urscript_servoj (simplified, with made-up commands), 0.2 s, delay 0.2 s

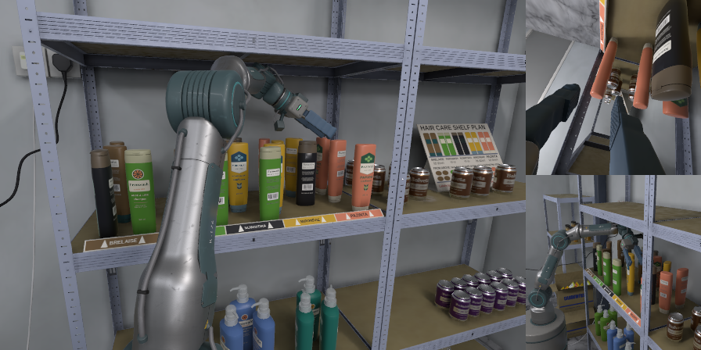R joints 28 19 66 -51 72 71, 499 -461 1268, -4 -82 -57, 100 -5 0, 52. Torso joints 43. Base. Camera -301 -26 1333, 93 -29 -22, -29 -96 1
servoj([0.4949, 0.3330, 1.1498, -0.8857, 1.2600, 1.2308])
rq_move(107)
set_torso([0.043])
set_base([0.000, 0.000, 0.0000])

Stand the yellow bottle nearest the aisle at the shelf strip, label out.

servoj([0.3059, 0.3505, 1.1214, -0.9364, 1.4784, 1.3815])
set_base([0.000, 0.000, 0.0001])
